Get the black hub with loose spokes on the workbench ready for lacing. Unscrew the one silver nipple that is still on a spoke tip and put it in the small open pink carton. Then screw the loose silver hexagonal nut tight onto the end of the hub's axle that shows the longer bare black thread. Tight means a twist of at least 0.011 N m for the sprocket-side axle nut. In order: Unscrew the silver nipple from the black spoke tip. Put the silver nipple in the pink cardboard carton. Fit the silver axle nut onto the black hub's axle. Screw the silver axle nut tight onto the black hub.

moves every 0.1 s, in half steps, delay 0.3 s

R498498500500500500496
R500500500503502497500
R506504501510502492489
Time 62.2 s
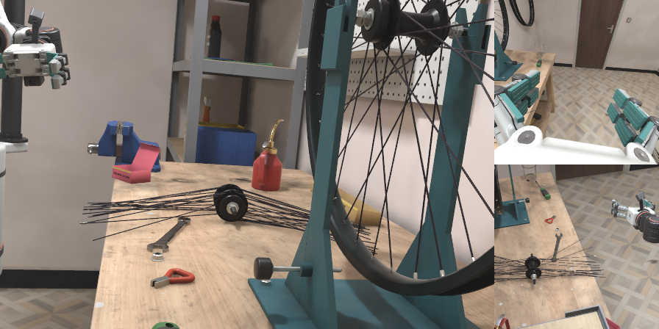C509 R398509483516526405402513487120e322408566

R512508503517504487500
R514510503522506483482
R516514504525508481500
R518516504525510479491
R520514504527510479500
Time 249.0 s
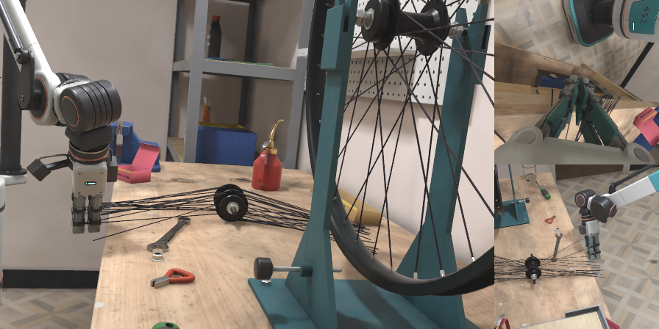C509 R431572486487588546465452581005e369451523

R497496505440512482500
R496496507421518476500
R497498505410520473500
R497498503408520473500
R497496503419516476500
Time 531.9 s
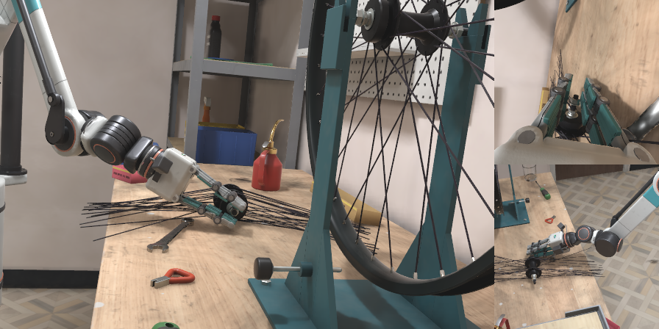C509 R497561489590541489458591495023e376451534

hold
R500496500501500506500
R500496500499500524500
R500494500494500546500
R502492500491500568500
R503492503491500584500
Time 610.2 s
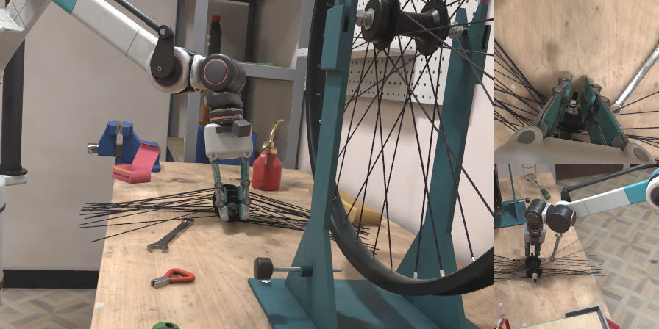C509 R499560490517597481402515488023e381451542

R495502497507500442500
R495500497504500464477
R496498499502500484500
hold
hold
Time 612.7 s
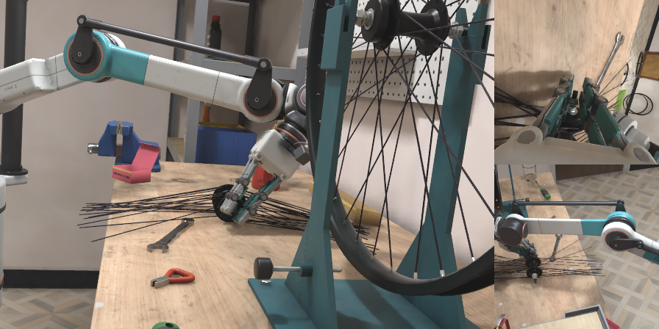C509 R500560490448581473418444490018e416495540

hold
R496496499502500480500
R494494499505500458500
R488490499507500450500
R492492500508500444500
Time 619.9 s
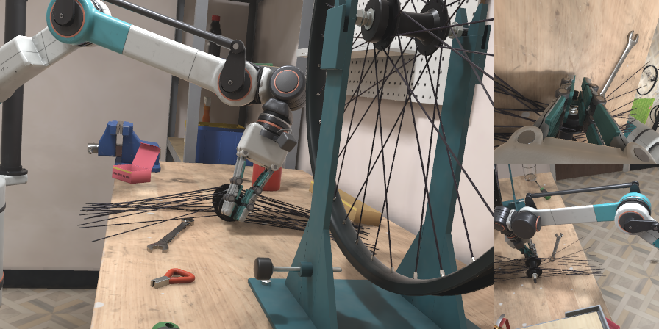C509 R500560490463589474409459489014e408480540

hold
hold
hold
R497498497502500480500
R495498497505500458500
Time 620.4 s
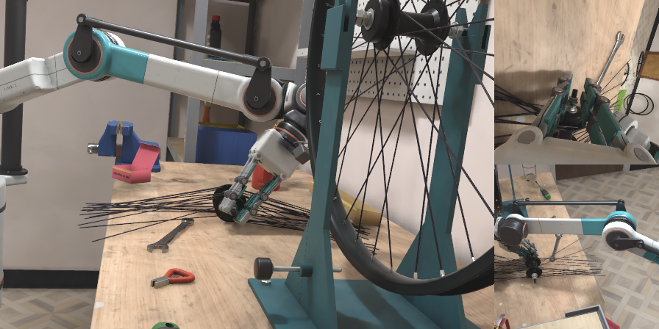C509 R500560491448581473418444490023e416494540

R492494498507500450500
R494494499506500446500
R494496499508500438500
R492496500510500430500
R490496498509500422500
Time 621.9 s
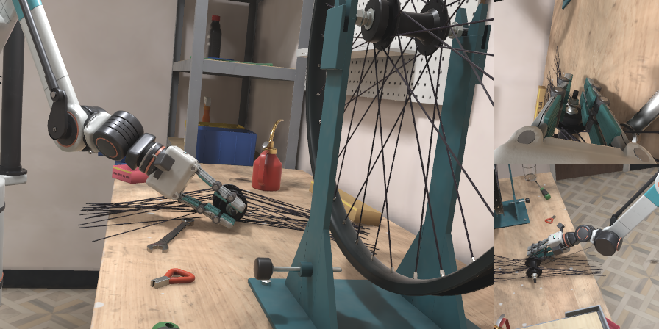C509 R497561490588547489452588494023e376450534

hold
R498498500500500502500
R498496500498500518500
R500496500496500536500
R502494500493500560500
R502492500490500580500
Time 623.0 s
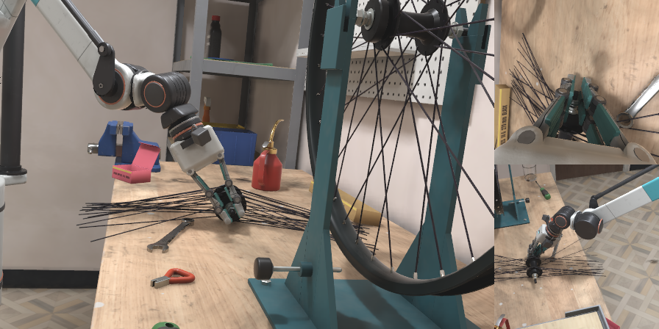C509 R497561490556582487417555489014e375447542

R503498503494500564500
R503498503495500558500
R504500501495502550500
R502500502496500536500
R500500502497500522510
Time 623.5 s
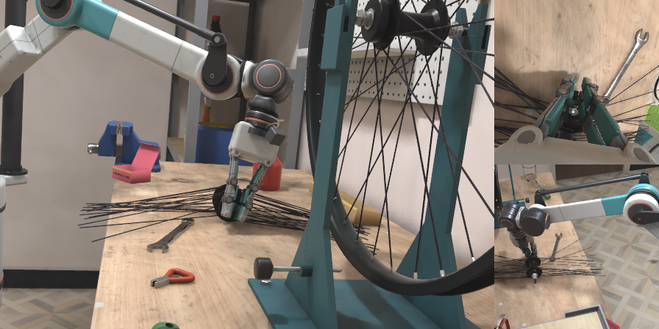C509 R499560490475594476405472488014e402472541

R498500502500500510509
hold
R498500500500500500500
R498498500500500490500
R496496499502500472500
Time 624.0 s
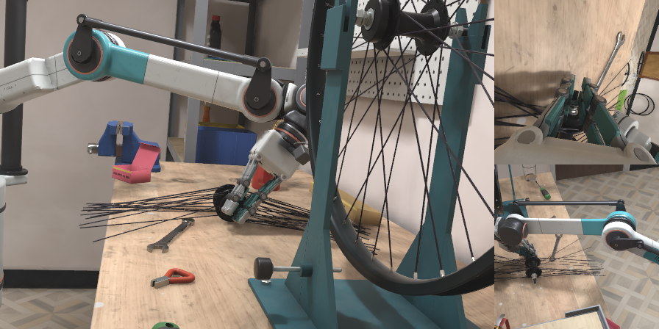C509 R500560490448581473418444490020e416495540

R492494498505500458500
R492494500507500452500
R494494499508500444500
R494494499509500434500
R490494498510500430500
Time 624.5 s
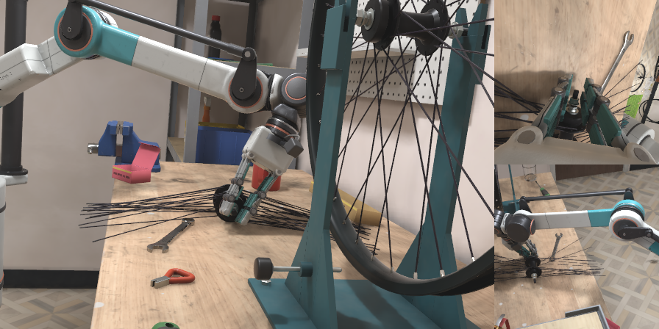C509 R500560490460588474411456490023e408480540

R490498500510500418500
R492500498512500400500
R488498497513498396500
R488498497511500404500
R492500498510500418500
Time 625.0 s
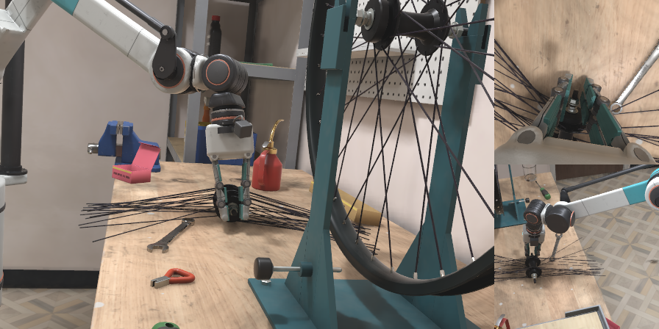C509 R499561490525595482403523489023e382452542

R497502497507500440500
R497502497504500462477
R496500499502500482500
R496496499
hold
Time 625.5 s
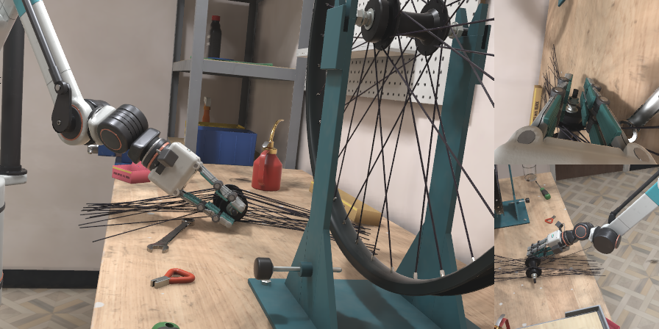C509 R497561490587548489451587494023e375449535

hold
hold
R498498500499500506500
R500496500497500522500
R500496500496500544500
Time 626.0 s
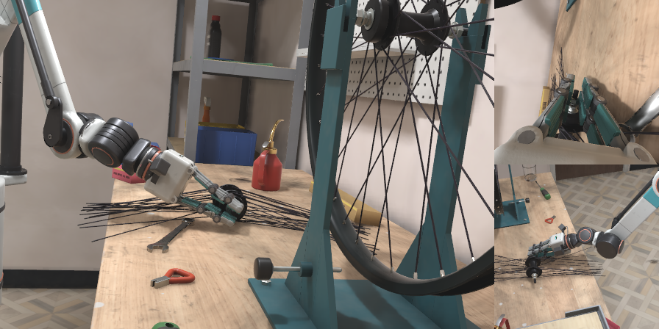C509 R497561490590541490458591495016e377451533

R502494502493500566500
R503492503489500584500
R505492503487500595500
R508494502488500598500
R508494502488502588500
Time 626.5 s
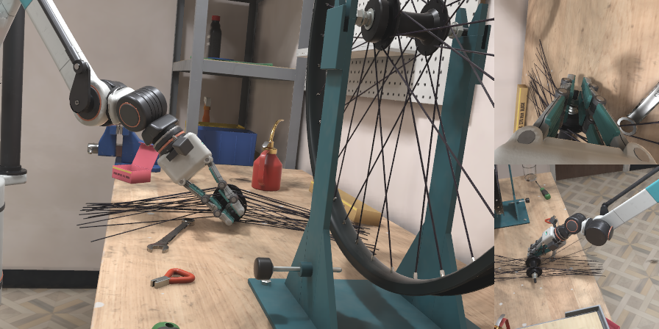C509 R497561490566574488425566491014e372446539

R506496501489502577500
R503496503490502570500
R503498503492500562500
R503500503494500556500
R503502503496502546500
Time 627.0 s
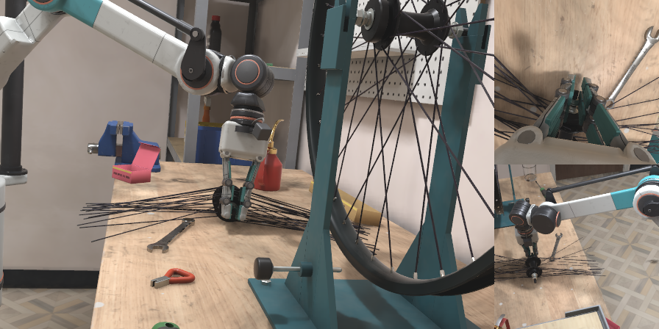C509 R499560490489597477402486488014e393461541

R502502502498500534510
R500500502500500518509
R498500502
R498498502500500500500
R498500500
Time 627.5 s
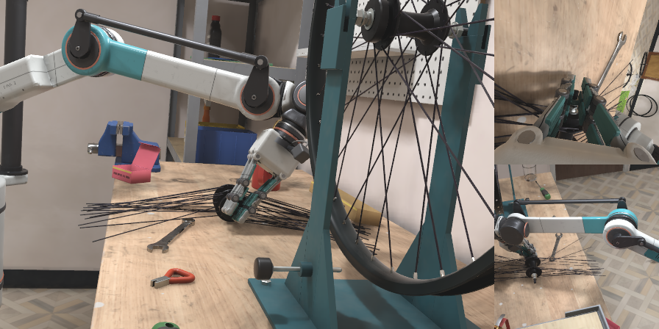C509 R500560490450582473416446490014e414492540

hold
hold
hold
R496494499502500480500
R494494499505500460500
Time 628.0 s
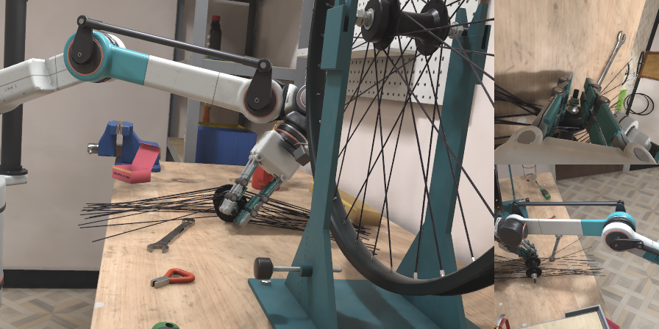C509 R500561491448581473418444490023e416495540

R490490498507500450500
R492492498506500444500
R492494498508500436500
R492494498509500432500
R492496498511500423500
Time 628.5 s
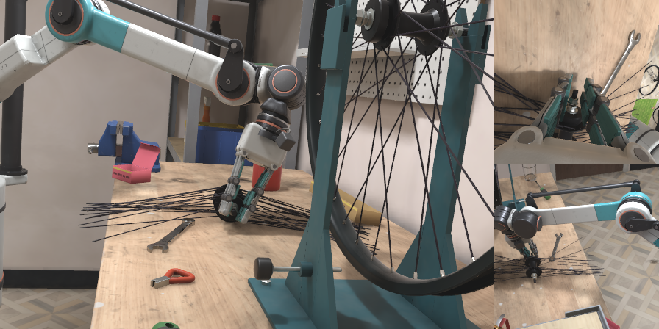C509 R500560490474594476405471489023e405476540

R492500498513500405500
R488498497513500396500
R488498499512500402500
R492500498510500412500
R495500497507500432500
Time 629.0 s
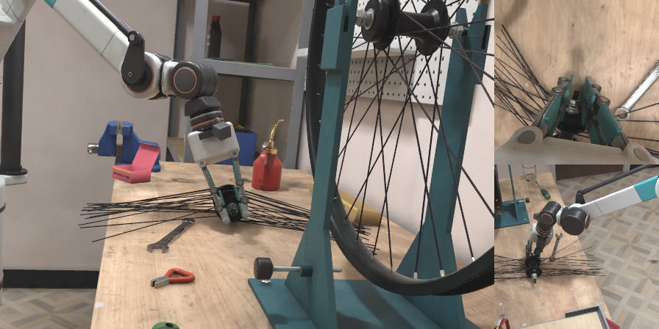C509 R498561490547587485412546489023e378449542

R495500497506500454477
R496500499503500476500
hold
hold
R498496500500500502500
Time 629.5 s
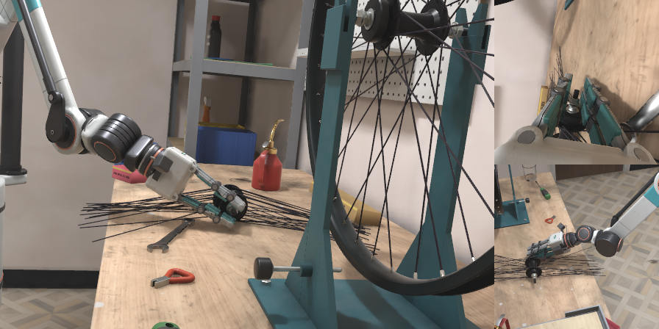C509 R497561490589544490455589494023e376450534

R498494500498500518500
R498494500496500538500
R502492502493500560500
R503492503491500578500
R504492501489500592500
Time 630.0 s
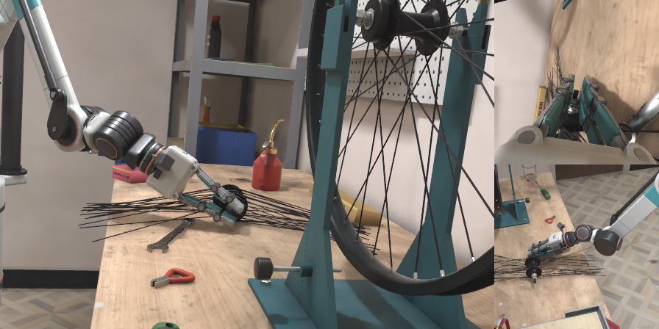C509 R497561490586550489449586494016e375450535

R506492501488500600500
R508494502488502591500
R506496501488502579500
R503496503490500572500
R503498503492500564500
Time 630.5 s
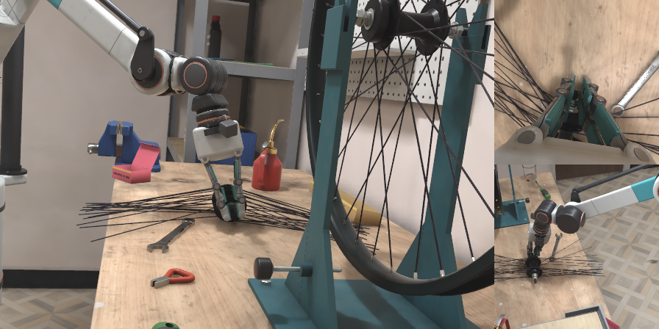C509 R498560490530594483405528488014e380450542

R503500503493500558500
R502500502495502550500
R502500502497502538500
R500500502499500522510
R498500502500500508509
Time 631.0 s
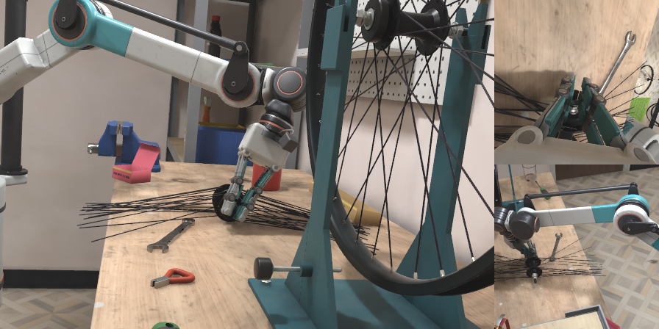C509 R500560490461588474410457489014e407478540

R498500502
R498500500500500500500
hold
R498498500
R498496500502500490500
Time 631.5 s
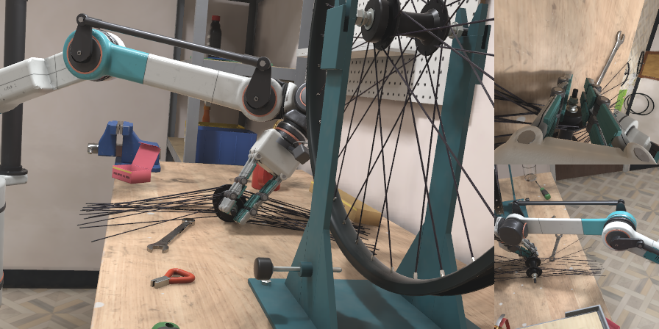C509 R500560491448581473418444490024e415494540

R496496499504500472500
R492494498506500456500
R490492500507500450500
R492494500507500442500
R494496499509500434500
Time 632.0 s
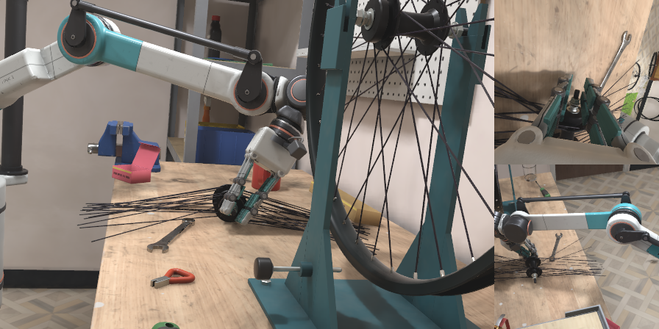C509 R500560490456586474413452490023e412487540

R492494498510500428500
R490496498511500416500
R490500498512500400500
R488500497513500396500
R490500498511500404500
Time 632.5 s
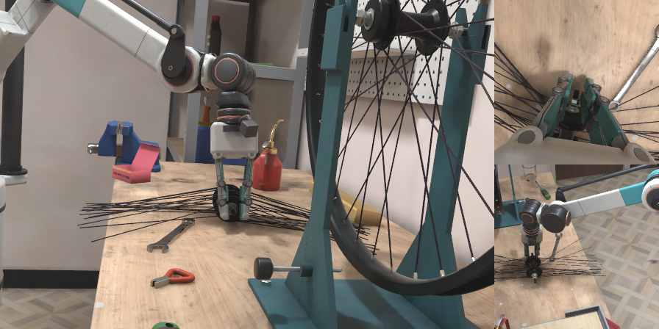C509 R499560490510598480401508488023e387456542

R492500498510500420500
R495500497507500442500
R495500497504500464477
R496498499502500484500
hold
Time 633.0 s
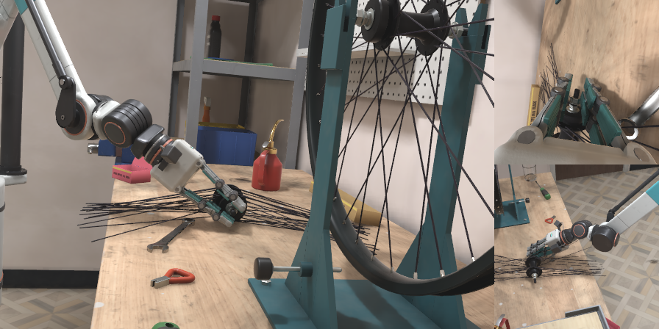C509 R497561490585551489448585494023e373448537

hold
R500496500500500508500
R500496500499500524500
R500494502494498546500
R502492502491500568500
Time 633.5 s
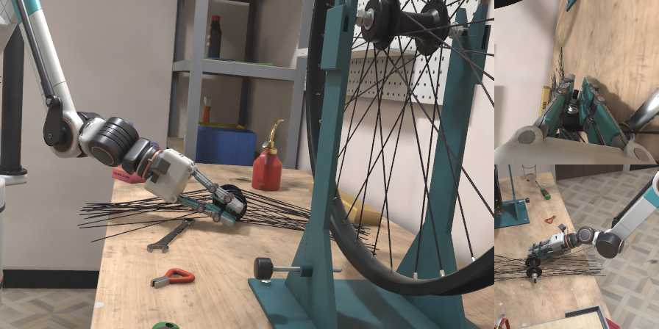C509 R497561490590542490457590495016e377451534

R503492503489500584500
R506492501489500596500
R506492501488502598500
R506494501488502588500
R505494503489502577500
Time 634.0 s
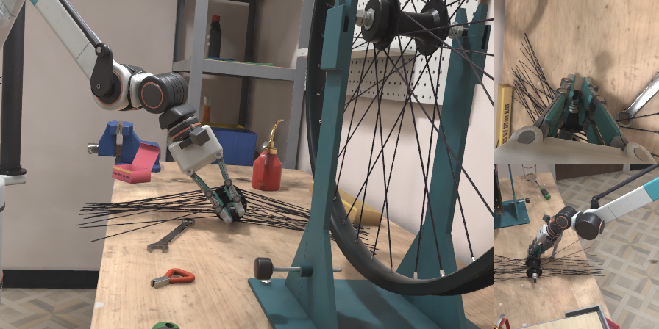C509 R498560490550585486414549489014e373446541

R503496503490502570500
R503498503492500562500
R504498501494500554500
R502500502494502544500
R500500502497500532510
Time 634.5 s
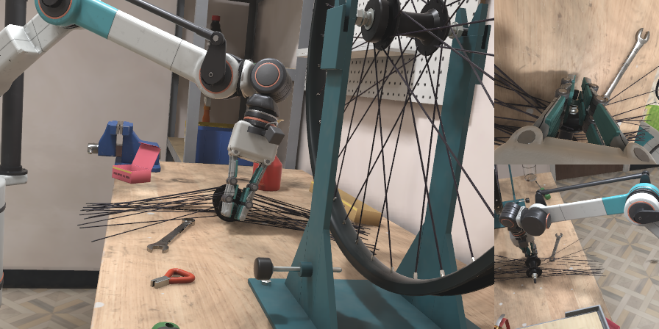C509 R499560490482595477403478488014e399468541

R498500502498500518509
hold
hold
R498498500
hold
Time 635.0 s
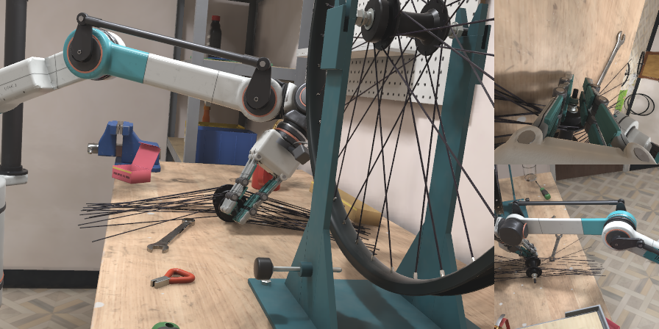C509 R500560491448581472418444490024e415494540

hold
hold
R496496499504500480500
R494496499507500459500
R488492497507500450500
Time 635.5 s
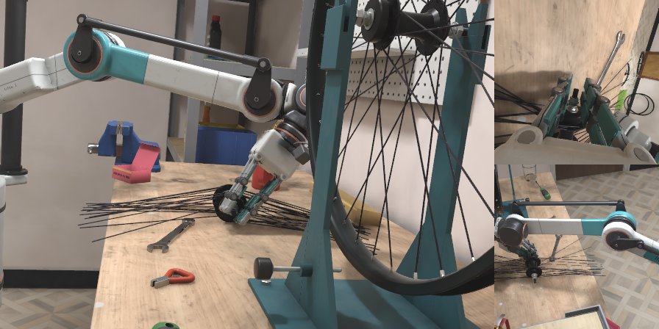C509 R500560491448581473417444490023e416494540

R492492498506500444500
R494496499508500436500
R490496498510500430500
R490496498510500420500
R490498498513500405500
